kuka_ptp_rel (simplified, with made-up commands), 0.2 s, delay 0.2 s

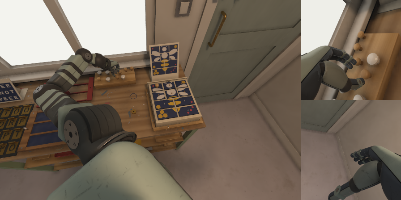R joints 153 -12 -60 123 -57 -9 -17, 430 -356 359, 0 0 -100, 100 0 0, 81, tips 13 -10 103, 18 89 104, 3 90 105, -11 90 102. L joints 138 118 50 88 55 22 -96, 337 633 100, -3 1 -100, -87 -50 2, 31, tips 12 -17 104, 20 -61 105, 6 -61 105, -8 -34 55. Torso joints 797. Base. Head 47 58. Camera 100 52 715, 36 38 -85, 73 -69 0

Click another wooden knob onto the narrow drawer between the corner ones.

R: PTP_REL {A1 -0.01, A2 -0.04, A3 0.04, A4 -0.02, A5 0.02, A6 0.01, A7 0.06}
L: PTP_REL {A1 0.98, A2 0.14, A3 -4.40, A4 -2.19, A5 -4.19, A6 -1.38, A7 -1.55}
L: GRIP(31.2)
